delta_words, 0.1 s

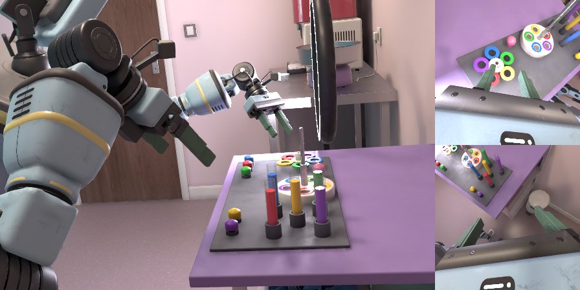R -76 204 740, 48 79 39, 63 0 -77, 110. L 144 363 1414, 39 71 -58, -78 -7 -62, 50. Camera 482, -3 26 96, 99 11 0

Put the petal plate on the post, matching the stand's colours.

R right 0 tipaway 0 L right 23 down 11 near 3 tipaway 6 cw 1 tipleft 1
